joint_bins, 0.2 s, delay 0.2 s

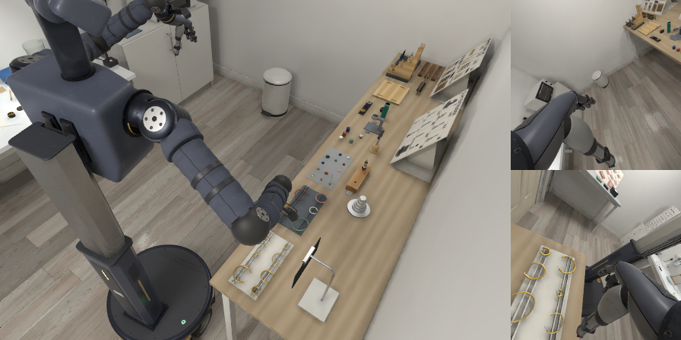R joints -48 60 14 105 -97 89 31, 144 -438 926, 5 8 -100, -85 53 0, 72, tips 15 -12 123, 15 105 124, 6 44 75, -10 40 67, -21 39 60. L joints 78 18 -54 104 46 -112 62, 546 42 1322, 0 0 -100, -100 0 0, 96, tips 15 12 123, 21 -106 124, 4 -106 125, -13 -107 122, -28 -104 102. Torso joints 900. Base. Camera -421 -689 1945, 61 27 -74, 43 -90 3

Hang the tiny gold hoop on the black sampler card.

126 126 129 128 123 130 127 190 128 128 128 128 128 128 128 128 128 128 128 128 128 128 128 128 128 128 128 128 128 128 255 128 128 128 128 128 128 128 128 128 128 128 128 128 128 128 129 128 128 128
